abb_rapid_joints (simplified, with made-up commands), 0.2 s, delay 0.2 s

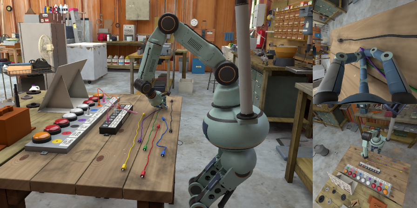R joints 3 38 118 -49 60 -16, 290 -179 13, -44 -64 -64, 37 52 -77, 2, tips 0 -6 142, 10 1 144, -11 0 144. Torso joints 266. Base. Camera 200 1369 464, 9 -96 -27, -100 -9 1
MoveAbsJ [2.6,37.5,117.8,-48.7,60.0,-15.7], v10, fine, tool0;
g_MoveTo 1.9;
Set_thumb [0.0,-6.5,141.8];
Set_index [9.8,0.6,143.5];
Set_middle [-10.6,0.4,143.5];
Set_torso [266.2];
Set_base [0.0,0.0,0.0];

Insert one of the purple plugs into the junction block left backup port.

MoveAbsJ [3.9,33.1,118.3,-45.2,59.0,-22.9], v100, fine, tool0;
g_MoveTo 24.5;
Set_thumb [0.0,12.6,128.7];
Set_index [-21.2,-12.4,117.5];
Set_middle [20.4,-11.9,118.5];
